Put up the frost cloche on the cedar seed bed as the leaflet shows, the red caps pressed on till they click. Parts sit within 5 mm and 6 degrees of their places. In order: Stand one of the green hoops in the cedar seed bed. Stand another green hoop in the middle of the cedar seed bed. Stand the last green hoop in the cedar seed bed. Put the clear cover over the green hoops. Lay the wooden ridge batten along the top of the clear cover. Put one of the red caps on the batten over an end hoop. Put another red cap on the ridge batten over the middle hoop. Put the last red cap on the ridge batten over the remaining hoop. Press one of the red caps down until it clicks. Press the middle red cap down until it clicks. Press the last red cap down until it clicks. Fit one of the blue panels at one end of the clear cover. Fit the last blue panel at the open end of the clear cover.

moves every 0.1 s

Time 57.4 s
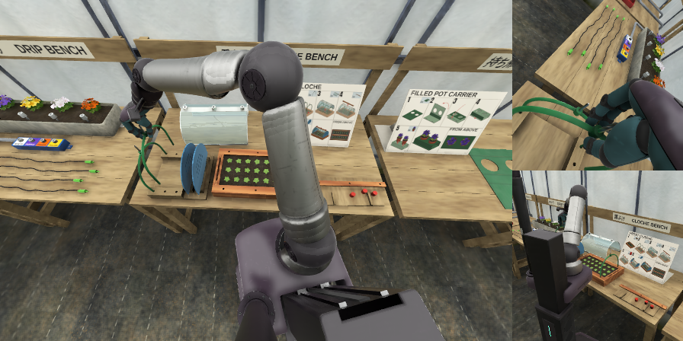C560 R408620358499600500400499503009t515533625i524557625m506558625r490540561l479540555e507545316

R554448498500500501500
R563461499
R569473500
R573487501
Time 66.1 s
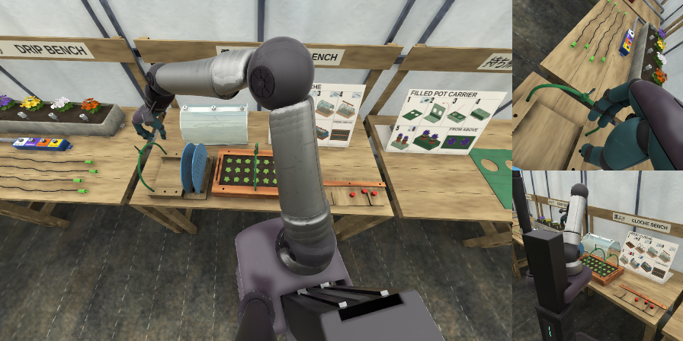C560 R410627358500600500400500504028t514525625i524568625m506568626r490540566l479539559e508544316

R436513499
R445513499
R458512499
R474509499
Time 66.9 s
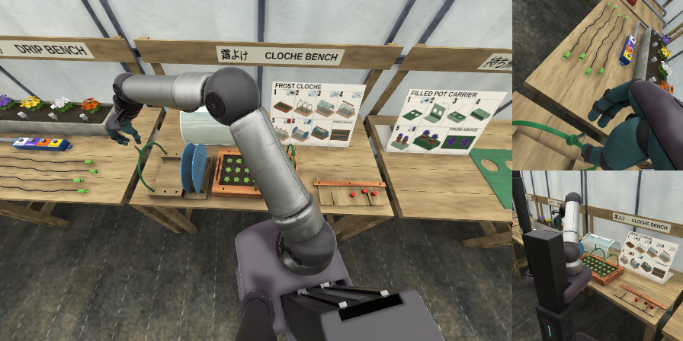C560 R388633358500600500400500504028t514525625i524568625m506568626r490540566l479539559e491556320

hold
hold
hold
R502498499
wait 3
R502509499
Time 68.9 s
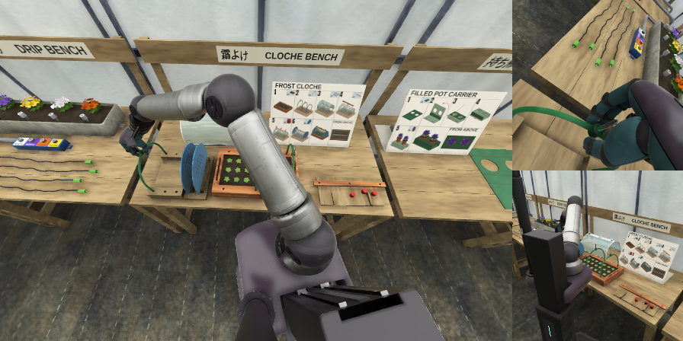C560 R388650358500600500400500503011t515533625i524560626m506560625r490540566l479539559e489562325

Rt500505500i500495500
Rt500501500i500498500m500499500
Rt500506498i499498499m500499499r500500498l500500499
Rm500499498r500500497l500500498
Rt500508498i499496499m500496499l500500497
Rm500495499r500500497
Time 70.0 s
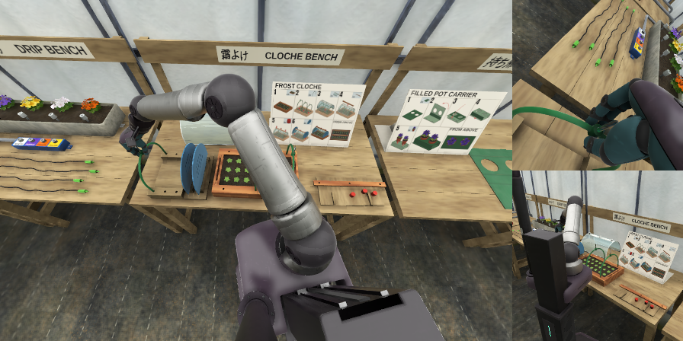C560 R388650358500600500400500503009t515534625i524558626m506558626r490541561l478540555e489562325

R500482499
R500472499
R503465499
R510456499
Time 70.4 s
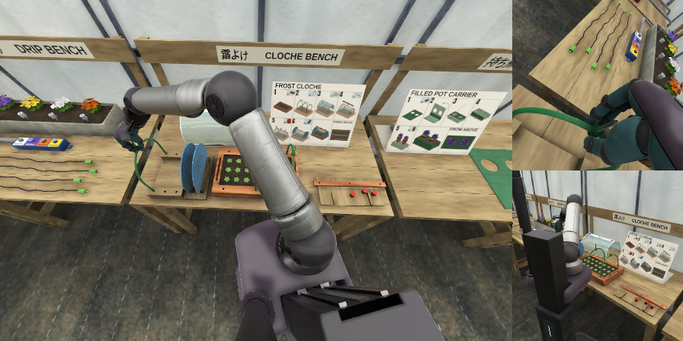C560 R388641358500600500400500503009t515534625i524558626m506558626r490541561l478540555e490560323

R520449499e518474484
R531445498
R540444498500501501500
R547447497
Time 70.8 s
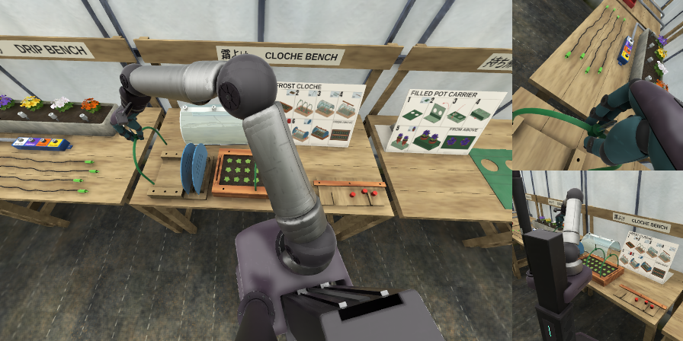C560 R398624358499600500400499503009t515534625i524558626m506558626r490541561l478540555e498550317

R552450497
R557457496500500501500
R561463496
R565473496
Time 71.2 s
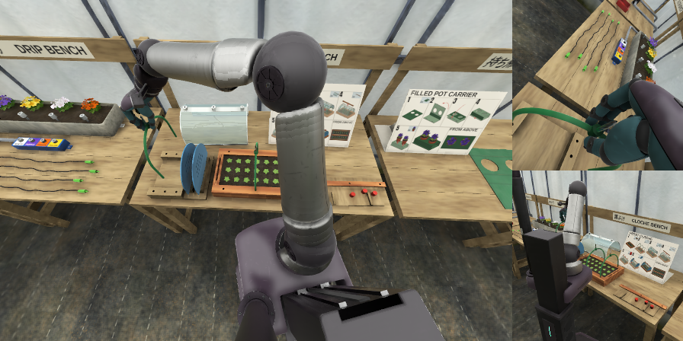C560 R416611357497600500400497504009t515534625i524558626m506558626r490541561l478540555e512539310

R568483497500500501500
R570496498
R570508499
R567520500499500501500t502507498r500500499
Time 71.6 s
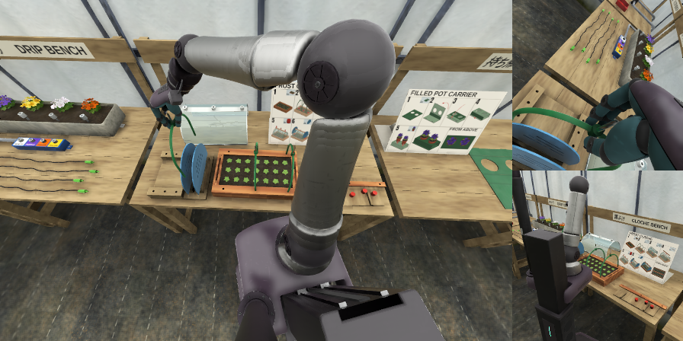C560 R438610357496600501400496504009t515534625i524558626m506558626r490541561l478540555e526533300

R563530502
R558539503
R553545504
R547548505500501500500
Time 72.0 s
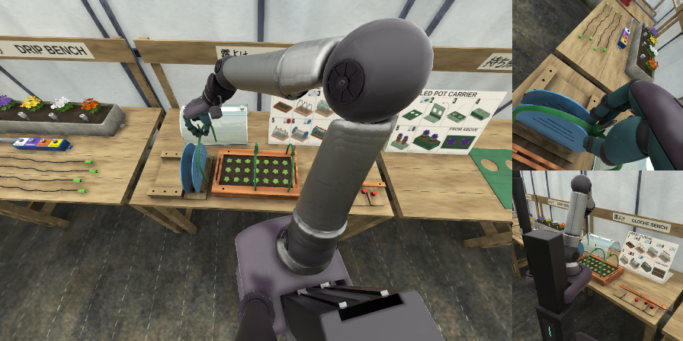C560 R456622358495600500400495504009t516534625i524558626m506558626r490541560l478540555e532532298

R540547506
R531540505
R522530504
R513518502
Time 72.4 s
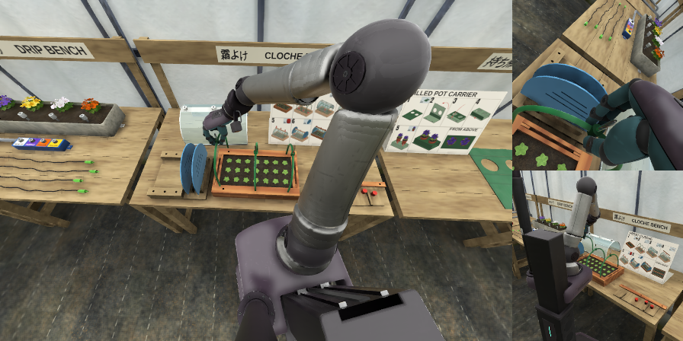C560 R466635360495600500400495505009t516534625i524558626m506558626r490541560l478540555e536534303

hold
Rt500507498
hold
hold
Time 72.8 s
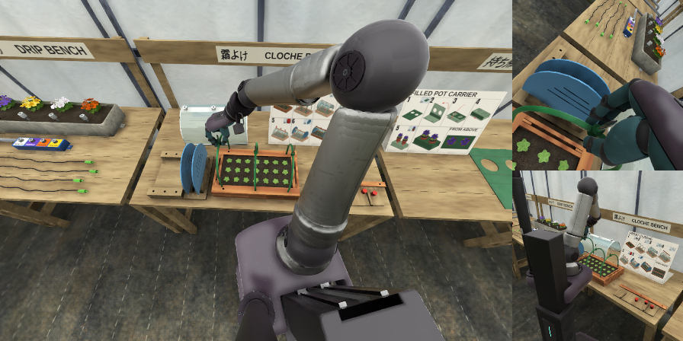C560 R467637361496600500400496505009t516534625i524558626m506558626r490541560l478540555e537534304

hold
R500499499500500501500
hold
hold
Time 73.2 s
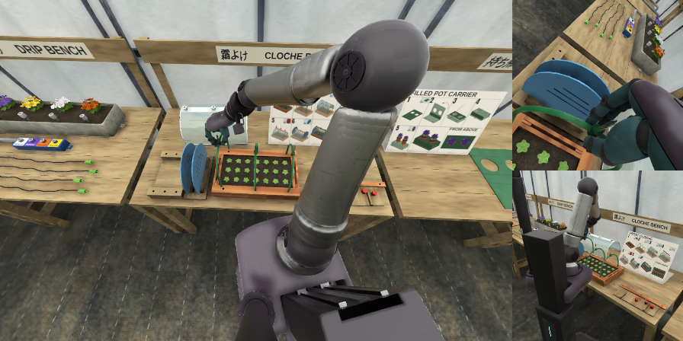C560 R466637361495600500400495505009t516534625i524558626m506558626r490541560l478540555e537534304

hold
R501501499500498500500
R501503499499497500500
R501505499498497500500
R501506499498497500500
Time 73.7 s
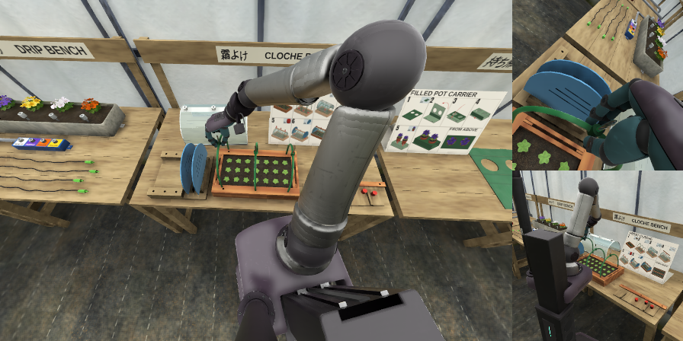C560 R466638360495600499400495502009t516534625i524558626m506558626r490541560l478540555e537535306

R501506499
R501507499
R501507499
R501508499
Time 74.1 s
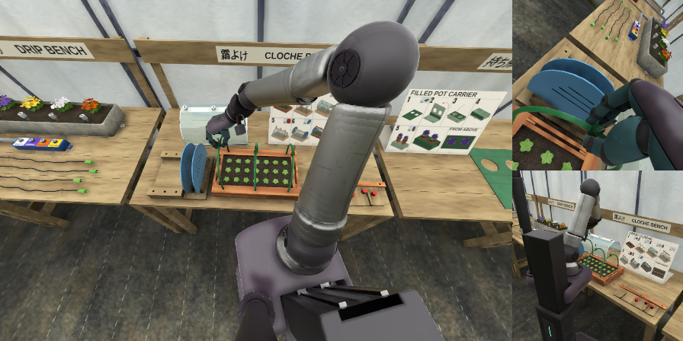C560 R466640360495600498400495501009t516534625i524558626m506558626r490541560l478540555e537536308

hold
hold
Rt499507498m500497499
hold
hold
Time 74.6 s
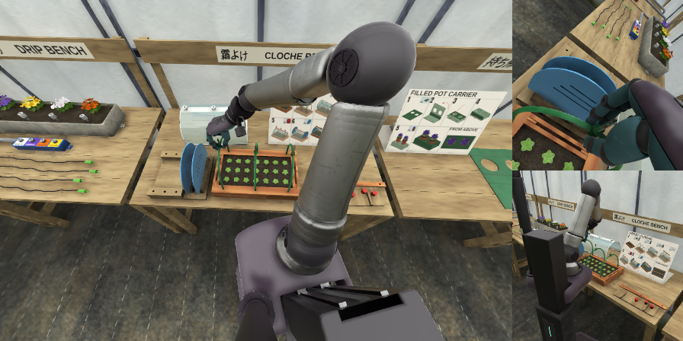C560 R466642360495600497400495501009t515534625i524558626m506558626r490541560l478540555e537537309

R501505499
R501511499
R500517499
R500519499
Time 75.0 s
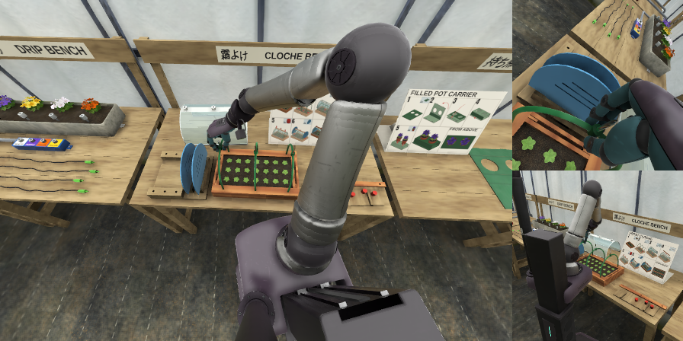C560 R466645360495600497400495501009t515534625i524558626m507558626r490541560l478540555e538538311

R500517499
R501514499t500505499i500497499m500498499
Rt500502500i500499500m500499500
R501504499t500499500i500501500m500501500
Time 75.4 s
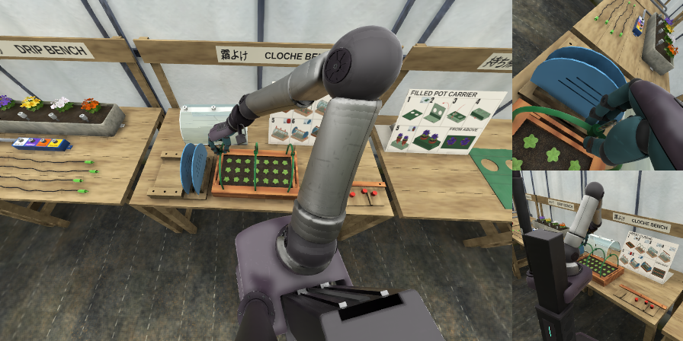C560 R466650360495600498400495501010t515534625i524559626m507558626r490541560l478540555e538540315

Rt500497500i499504500m500503500
Rt500495500i500505500m500505500
Rt500489499i500511499m500511499r500500502l500500502
Rt500493499i500508499m500508499r500500503l501499503
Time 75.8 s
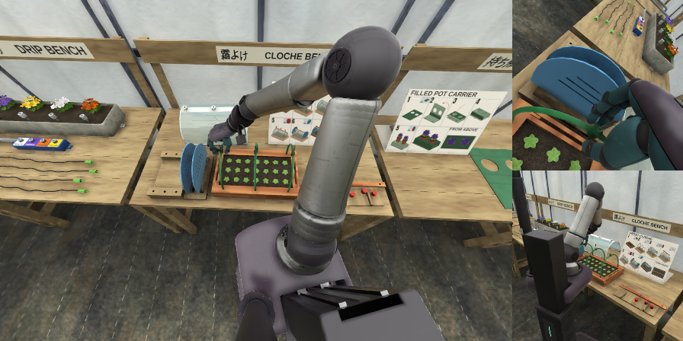C560 R466650360495600498400495501024t515526625i524566626m507566625r490541561l478540556e538540315

Rt500496499i500505499
Rm500501500r500500502l500499503
R501499499t500501500i500499500r500500502l500500502
hold
Rr500500502
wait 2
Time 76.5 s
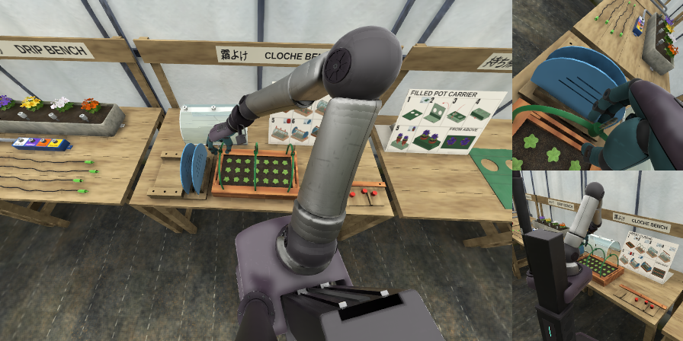C560 R466650360495600498400495501028t515525624i524568625m507569625r490541566l479539559e538540315

R501491499
R501481499t500498500i500502500m500502500
R501466500
R501457503500501500500
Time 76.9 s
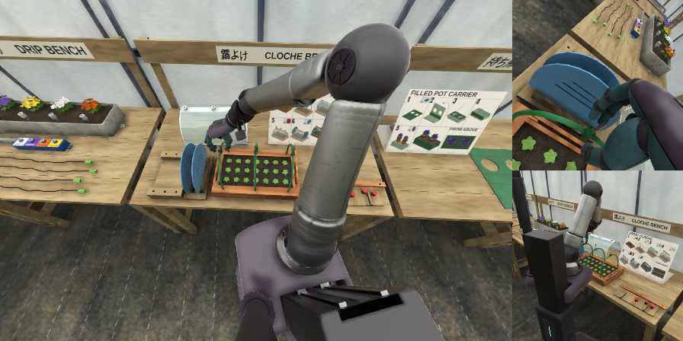C560 R466643360495600498400495501031t515524624i524570625m507570625r490541566l479539559e538538312

R499456514500503500500
R496462528500506499500
R492473545500509499500e487504509
R488484557500511499500
